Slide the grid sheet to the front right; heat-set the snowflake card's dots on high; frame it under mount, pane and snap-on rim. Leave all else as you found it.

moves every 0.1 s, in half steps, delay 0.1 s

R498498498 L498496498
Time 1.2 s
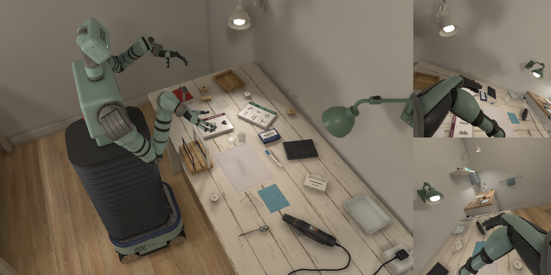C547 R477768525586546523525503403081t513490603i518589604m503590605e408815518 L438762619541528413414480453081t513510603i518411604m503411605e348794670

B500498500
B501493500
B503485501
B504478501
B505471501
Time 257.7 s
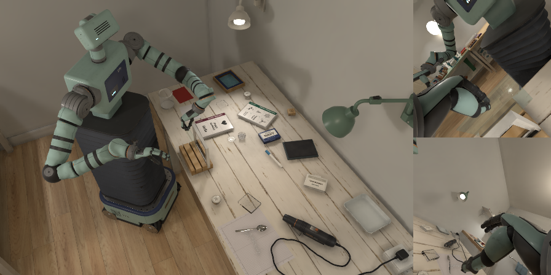C547 R425794494575564485559424471073t513497604i518582605m503582606e308796486 L446816568495600497592506539000t513465604i517456605m503456605e443792643

L463476599e501512594
L467478599502500502500e499502596
L485484600504496498500e497494594
L505492598506492492500e493490590
L527500595507488484500e487488586
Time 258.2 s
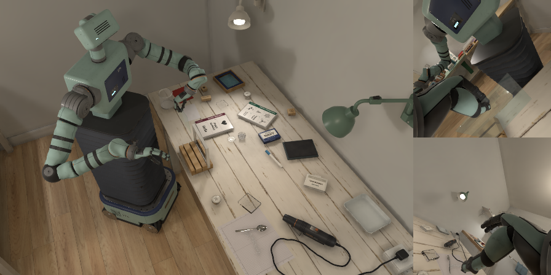C547 R425794494575564485559424471073t513497604i518582605m503582606e308796486 L439811595498600498591503541000t512465604i516456605m503456605e442793670

L545508592507486480500e483486581
L551510592509484478500e477486575
L551510590509484476500e474488569
L551510590509484476500e470490565
L551510590511486476500e468492559
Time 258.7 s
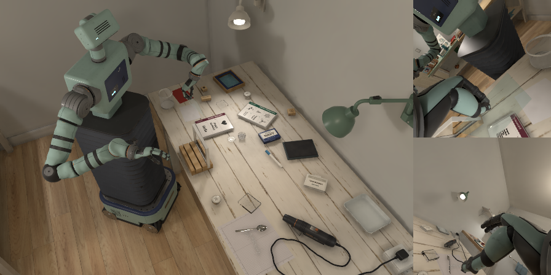C547 R425794494575564485559424471073t513497604i518582605m503582606e308796486 L452814621518598505583482554000t512465604i516456605m503456605e435790691

L549510590513490474500e468494553
L547512592515492474500e466498547
L547514594517494475500
L545514594517496473500
L543514594519498473500e463512527
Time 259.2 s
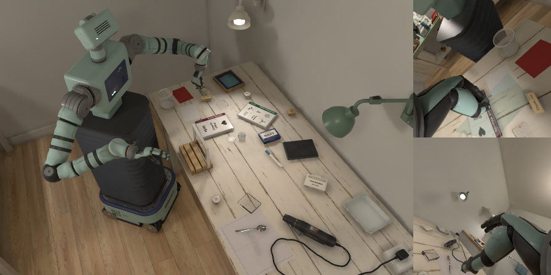C547 R425794494575564485559424471073t513497604i518582605m503582606e308796486 L467817646539590518571458556000t512465604i516456605m503456605e425790704

L543514596523500473500e463520519
L543516596525504473500e462528511
L543518594527506473500e460538503
L541518593527506473500e458546495
L539518593527504473500
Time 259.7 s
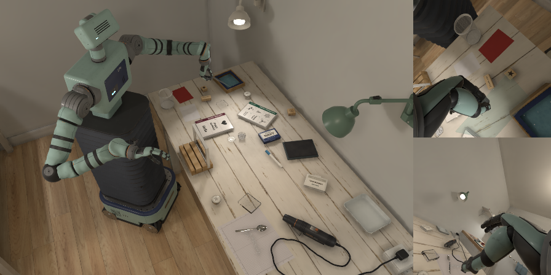C547 R425794494575564485559424471073t513497604i518582605m503582606e308796486 L480822672560573533559431543000t512465604i516456605m503456605e414799706

L535522589525504475500
L531526575523504479500
L524534551517502485500t501485493
L517538531508502492500
L510532514504502496500e490514490
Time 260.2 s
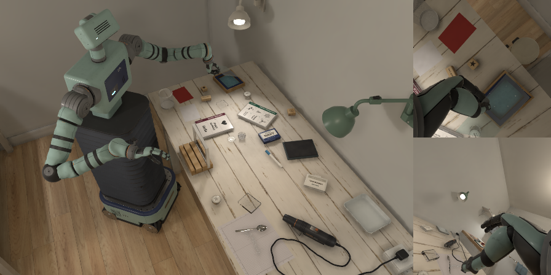C547 R425794494575564485559424471073t513497604i518582605m503582606e308796486 L489830692573554542547416528000t512465604i516456605m503456605e406807703

L504524506
L502512502
hold
hold
hold
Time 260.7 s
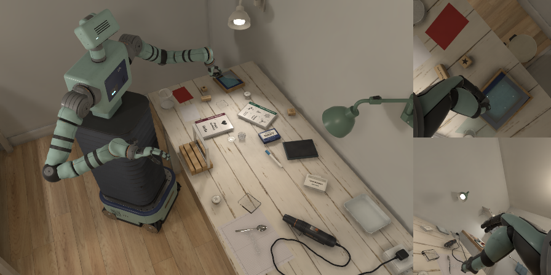C547 R425794494575564485559424471073t513497604i518582605m503582606e308796486 L491835693574553542546415526000t512465603i516456605m503456605e406808702

hold
L496496500
L496496498
hold
hold
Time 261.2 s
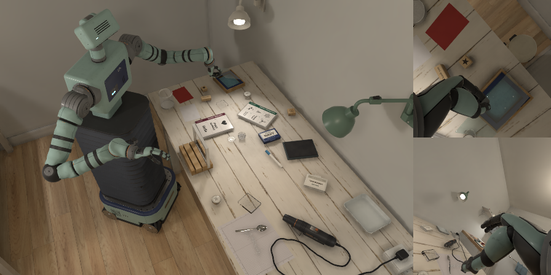C547 R425794494575564485559424471073t513497604i518582605m503582606e308796486 L491835693574553542546415526000t512465603i516456605m503456605e406808702

L498498500
hold
L498502502
L496510502
L496518502500502498500
L496522502
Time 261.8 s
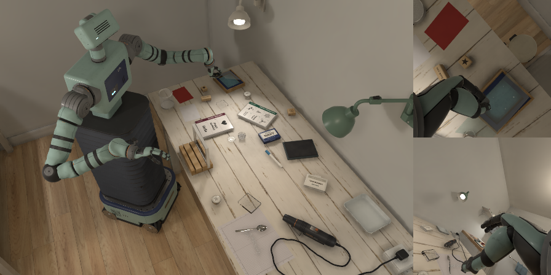C547 R425794494575564485559424471073t513497604i518582605m503582606e308796486 L490837693574553542546415526000t512465603i516456605m503456605e404809702

L496520502t500485494m500506497
L496514502
L496508504
L494502506500500502500
L494504504504500504500
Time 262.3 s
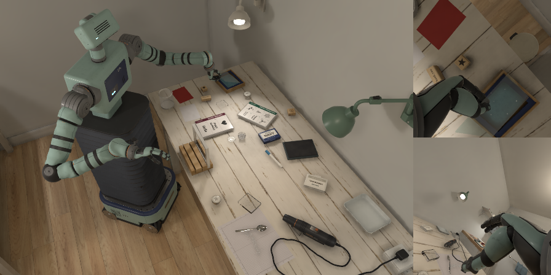C547 R425794494575564485559424471073t513497604i518582605m503582606e308796486 L490842694574553542546415526000t512466604i516456605m503456605e403810702

L498510496510500504500
L498514492510500504500
L494516492
L492518494
L492520496e492512492
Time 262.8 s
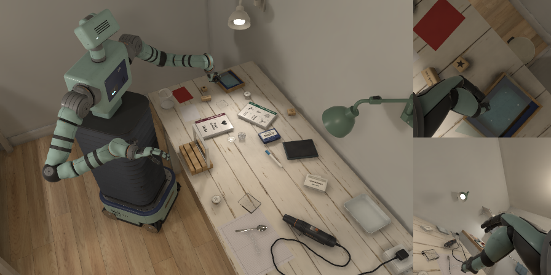C547 R425794494575564485559424471073t513497604i518582605m503582606e308796486 L489846693572553545549415521000t512465604i516456605m503456605e403811701

L492520496
L494522496
L496520498
L496518498
L496514498
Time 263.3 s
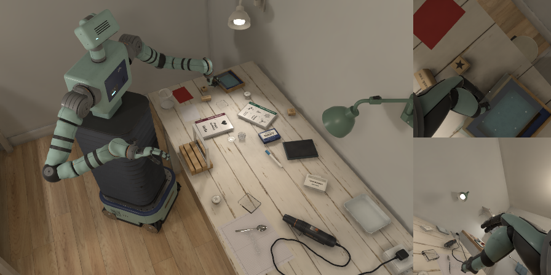C547 R425794494575564485559424471073t513497604i518582605m503582606e308796486 L488852692572552545549415521000t512465604i516456605m503456605e402813699

L496510500
L498506500
hold
Li501514494m501504498
hold
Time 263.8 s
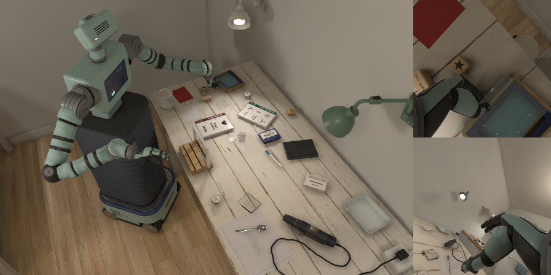C547 R424794494575564485558424471073t513497604i518582605m503582606e308796486 L487854692573552545548415521000t512466604i516456605m503457605e401813699

hold
L500496502500500500500i502515493
hold
Li501514494m500506497
Li498510496
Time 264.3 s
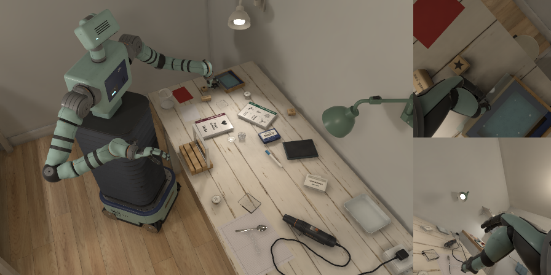C547 R425794494575564485559424471073t513497604i518582605m503582606e308796486 L488854692573552545548415521000t513466604i520456605m503456605e401813699

hold
Lt499489496i498507497m501503498
Lt500497499i499503499m501501499
Lt500501500i501500500m500499500
Lt500502500i501500500m500499500
Lt500502500i500499500m500498500
Lt500502500i500498500m500498500
Lt499506500i500492499m500493500
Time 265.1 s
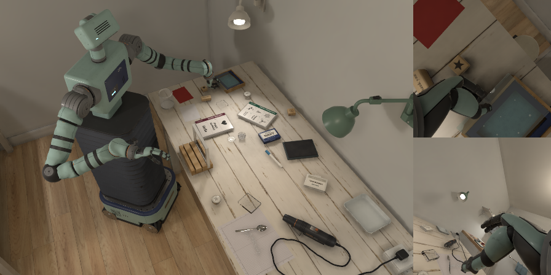C547 R425794494575564485559424471073t513497604i518582605m503582606e308796486 L488854692573552545548415521003t513469604i520453606m503454605e401813699

Lt499507500i499493499
Lt500504500i498496499
Lt500501500i498499500
L498496500498500500500t500501500i498499500m500498499
L494496496494500506500m500499499
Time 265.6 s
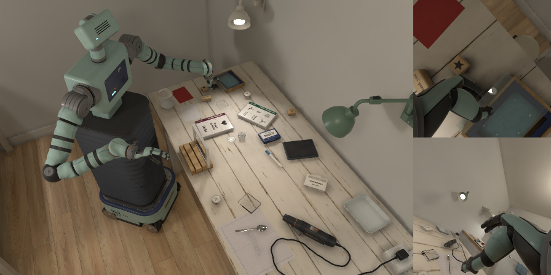C547 R425794494575564485559424471073t513497604i518582605m503582606e308796486 L488854692573552544548415521014t513474604i518447605m503447605e401813699

L492496490488498512500t500503500i500497500m500497500
L490492486481496517500i500498500
L490488488479496521500
L498486496481498521500
L506484502483500521500
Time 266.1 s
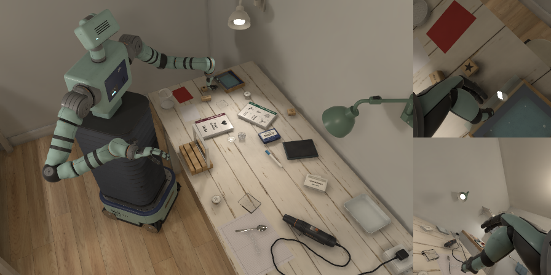C547 R425794494575564485559424471073t513497604i518582605m503582606e308796486 L486853689562570536561429535020t513477604i518445605m503445605e406812698

L512486508492500514500
L518492511
L518496511500500502500
L516496513
L514496510
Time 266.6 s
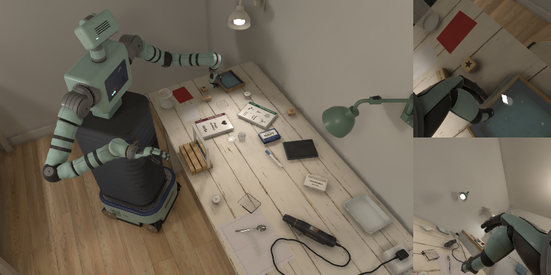C547 R425794494575564485559424471073t513497604i518582605m503582606e308796486 L490852691556576533566435538020t513477604i518445605m503444605e412809697

L508498506
L498502502
L492504500m501500500
L486508498
L482510497
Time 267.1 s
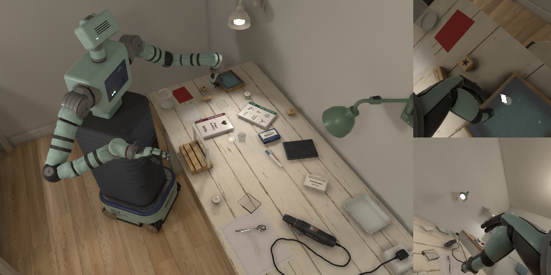C547 R425794494575564485559424471073t513497604i518582605m503582606e308796486 L490853692556576533566434538020t513477604i518445605m504444605e412809697

L486510500
L492512500
L496510500
L498504500e498508492
hold
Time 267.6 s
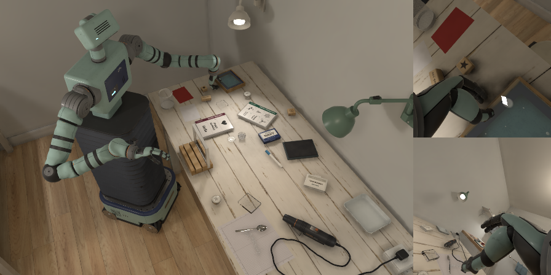C547 R425794494575564485559424471073t513497604i518582605m503582606e308796486 L488856691557575533565434538021t513478604i518445605m504444605e410811697

hold
L500500502t500498500
L504500504
L508500506
L510500508t500497500
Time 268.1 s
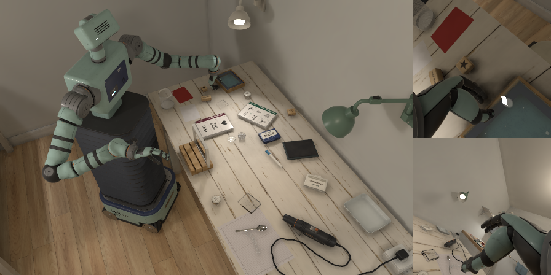C547 R425794494575564485558424471073t513497604i518582605m503582606e308796486 L489856692557575533565434538021t513479604i518445605m504444605e411811696

L510500508
L508498504
L502498502
hold
Lt500501501
hold
L500494500
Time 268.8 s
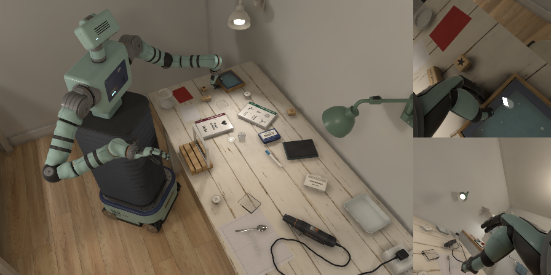C547 R425794494575564485559424471073t513497604i518582605m503582606e308796486 L490856693557575533565434537019t513476605i518445605m504444605e412810696

L498488500t500501500
L494482498t500501500
L488474496
L486466494498500500500
L484458493498500502500
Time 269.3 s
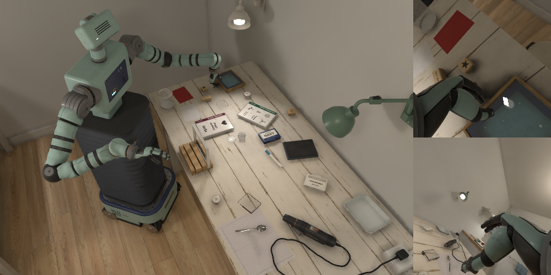C547 R425794494575564485559424471073t513497604i518582605m503582606e308796486 L488851692557576533565434538020t513477605i518445605m504444605e411809698

L488450494498500504500
L492446496496500506500
L494454498e512482510
L494468498498500504500e510488504
L496482500
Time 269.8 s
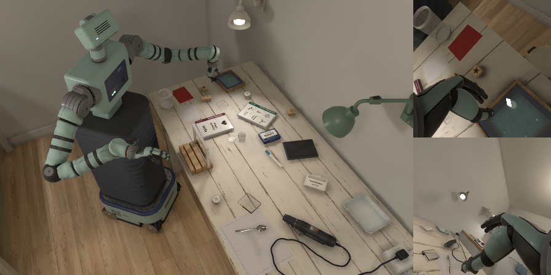C547 R425794494575564485559424471073t513497604i518582605m503582606e308796486 L486839690554578531568438539020t513477605i518445605m504444605e412805702

hold
hold
hold
B497498500
B489492500
B477483499
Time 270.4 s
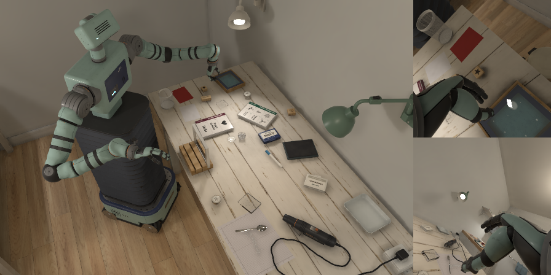C547 R424794494575564485559424471073t513497604i518582605m503582606e305796486 L486840690553579531568439539020t513477605i518445605m504444605e410804701

B466476499
B459471499
B455467499
B455467499
B458470499
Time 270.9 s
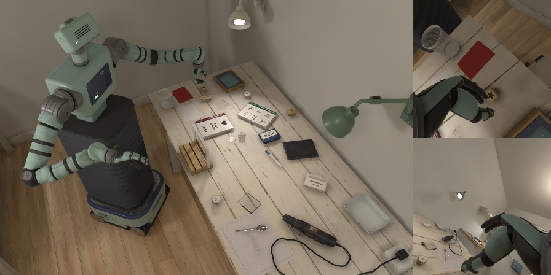C547 R397794487575564484558424471073t513497604i518582605m503582606e278796479 L459838683554578531568438539020t513477605i518445605m504444605e384804694

B465475499
B474481500
B486489500
hold
L510506502
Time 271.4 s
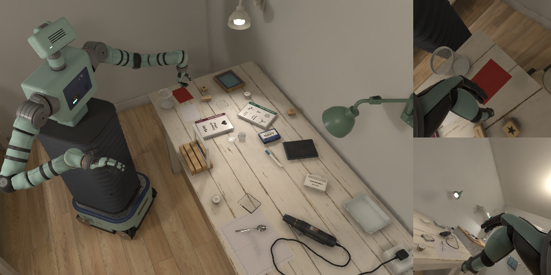C547 R379794482576564484558424471073t513497604i518582605m503582606e264796475 L442838678554578531568438539020t513477605i518445605m504444605e370804690

hold
hold
hold
hold
hold
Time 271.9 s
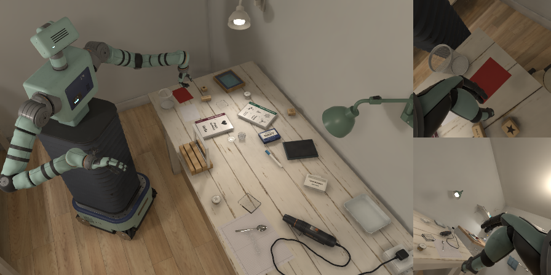C547 R381794483575564484558424471073t513497604i518582605m503582606e264796475 L443839678554579531568438539020t513477605i518445605m504444605e370804690

hold
hold
hold
L504488490498492498500i500499500
L513480476496484498500t500501499m500499500
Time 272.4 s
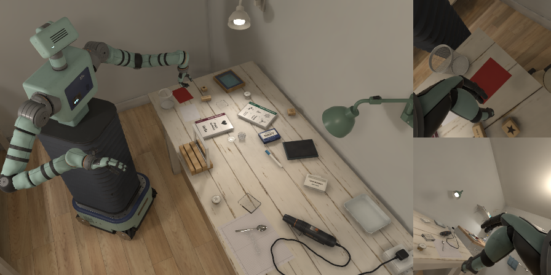C547 R381794483575564484558424471073t513497604i518582605m503582606e264796475 L444839678553579531568438540020t513477605i518445605m504444605e371804690

L521472465494476498500
L527468457492470496500t500502500i500499500m500498500
L530466453490468494500i500499500
L530464453490468496500i500498500
L530464453490468496500e537488469
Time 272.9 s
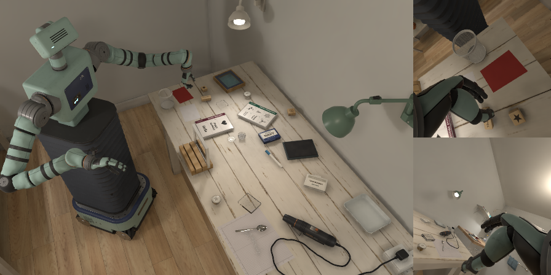C547 R381794483575564484558424471073t513497604i518582605m503582606e264796475 L451832667547579539553439560024t512479605i518443605m504442605e381800685

L528464453490468494500t500501500m500499500e535492467
L528466453490468494500i500499500
L530466453490468496500t500502500i500499500m500498500
L530464455490468496500
L530464455490470494500i500499500
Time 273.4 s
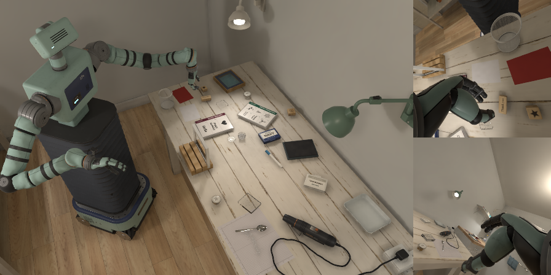C547 R381794483575564484558424471073t513497604i518582605m503582606e264796475 L459823654537581545528444578027t512480605i518441605m504441605e391796676

L528466455490468494500i500499500
L528466455492468496500t501501500i500498500m500499500
L526468453492468496500
L524468453490468494500t500502500m500498500e523488459
L522470455490470494500i500499500
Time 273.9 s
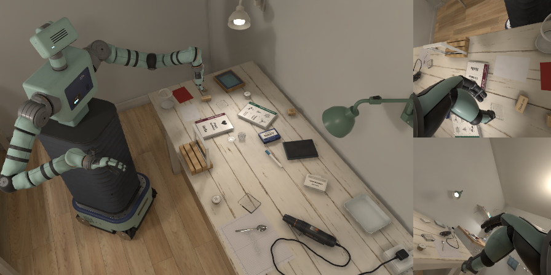C547 R381794483575564484558424471073t513497604i518582605m503582606e264796475 L467814641525584548500450587030t513482605i518439605m504439605e398791666

L520472453490468494500t500502500i500499500
L518474453490468494500
L518474455490468496500i500499500m500499500
L516476455490468496500t500501500i500499500
L512480452492470494500t500502500i500498500m500498500
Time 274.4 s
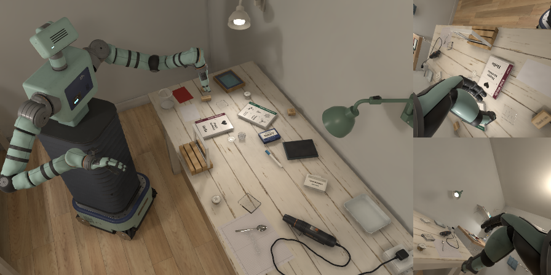C547 R381794483575564484558424471073t513497604i518582605m503582606e264796475 L473808628514587547470458586033t513484605i518438605m504438605e403787657

L510482454492470494500
L508482452490468494500t500501500
L506484454490468496500
L504486454490468496500
L502486452490468494500
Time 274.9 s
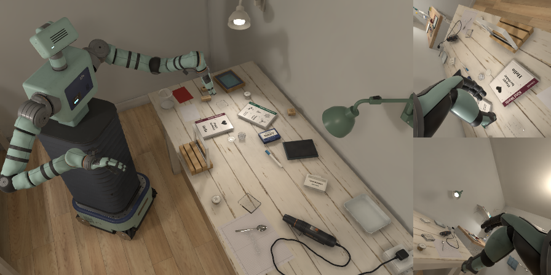C547 R381794483575564484558424471073t513497604i518582605m503582606e264796475 L475804614504591542443467576036t513485605i518436605m504436605e406784647

L500490452490468494500
L498490452490468496500
L496492452492468496500
L492494452492468494500
L490496454490468494500
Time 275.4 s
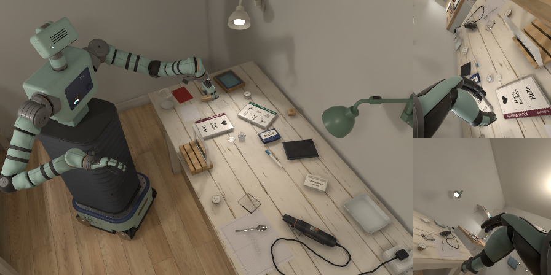C547 R381794483575564484558424471073t513497604i518582605m503582606e264796475 L475802600496594535421476556036t513485605i518436605m504436605e406783638

L490498454490470496500
L488500452490468496500
L486502451492468496500
L484502451492468496500
L484502451490468494500
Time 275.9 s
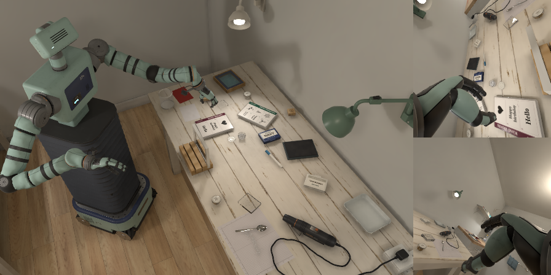C547 R381794483575564484558424471073t513497604i518582605m503582606e264796475 L472803586490596524406483531036t513485605i518436605m504436605e404784627

L482504451490468494500
L482504451490468496500
L482504451492468496500
L482504451492468496500
L482504453490468494500
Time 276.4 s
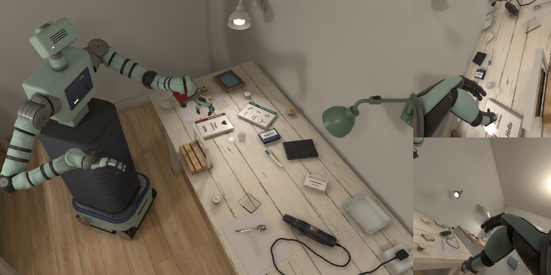C547 R381794482575564484558424471073t513497604i518582605m503582606e264796475 L468805571489599513401488501036t513485605i518436605m504436605e400783615

L482504451490468494500
L482506449490466496500
L482508449490466496500
L482512453490468494500
L485518465494478496500
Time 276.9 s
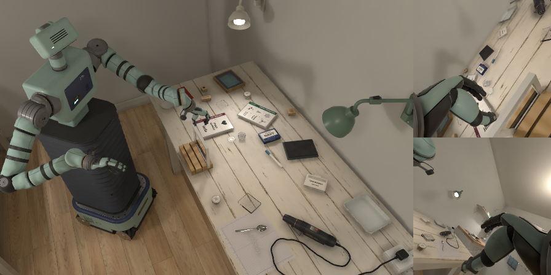C547 R381794482575564484558424471073t513497604i518582605m503582606e264796475 L463808556491600500405492470036t513485605i518436605m504436605e396778603

L491522482496488498500
L496526494498494498500
L498524502
L498512504
hold
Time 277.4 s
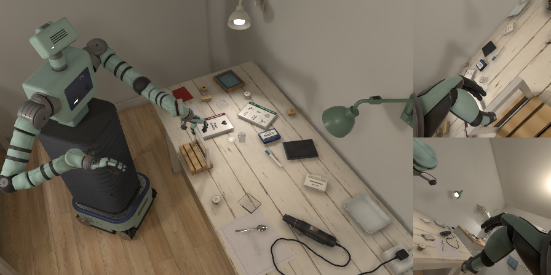C547 R381794483575564484558424471073t513497604i518582605m503582606e264796475 L462815551493600497408493461036t513485605i518436605m504436605e394778600

hold
hold
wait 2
L498496506
hold
hold
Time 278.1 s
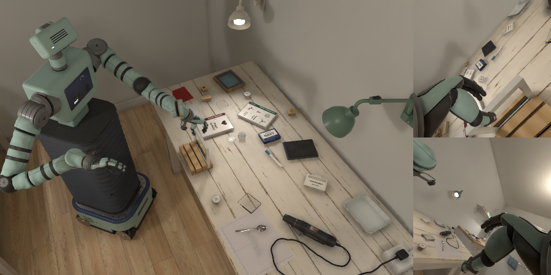C547 R381794482575564484558424471073t513497604i518582605m503582606e264796475 L462815552493600497408493462036t513485605i518436605m504436605e394779601

hold
L498504504
L498512504
L496516506
L496520506498500500500
L498524504
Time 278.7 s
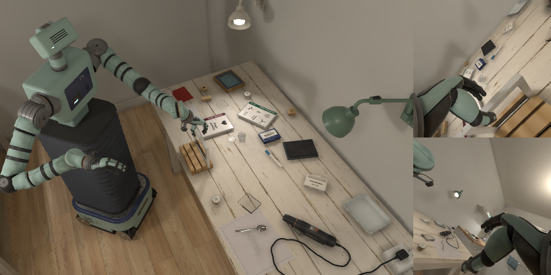C547 R381794482575564484558424471073t513497604i518582605m503582606e264796475 L461818552493600497408493462036t513485605i518436605m504436605e394781601

L498524504
L498516504
L498510504
hold
L498498504
